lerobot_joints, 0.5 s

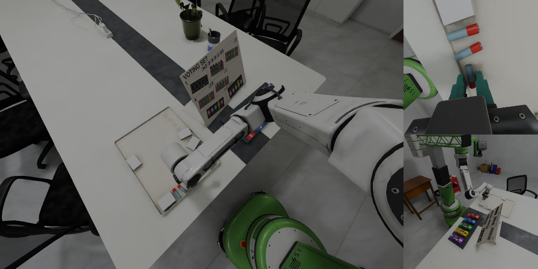R joints 48 52 -127 123 55 -84 6, 564 148 29, -28 4 -96, 95 -12 -28, 21. Torso joints 508. Base. Head -42 65. Camera 487 155 657, 31 -28 -91, -67 -74 0
{"j1.pos": 47.6, "j2.pos": 52.0, "j3.pos": -126.9, "j4.pos": 122.7, "j5.pos": 55.4, "j6.pos": -84.4, "j7.pos": 5.9, "grip.pos": 23, "t1.pos": 508.0, "forward.pos": 0.0, "left.pos": 0.0, "turn_left.pos": 0.0, "pan.pos": -42.0, "tilt.pos": 65.1}

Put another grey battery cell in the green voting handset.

{"j1.pos": 47.9, "j2.pos": 51.6, "j3.pos": -128.0, "j4.pos": 122.1, "j5.pos": 54.2, "j6.pos": -83.3, "j7.pos": 5.3, "grip.pos": 0, "t1.pos": 508.0, "forward.pos": -0.1, "left.pos": 0.0, "turn_left.pos": 0.0, "pan.pos": -42.0, "tilt.pos": 65.0}
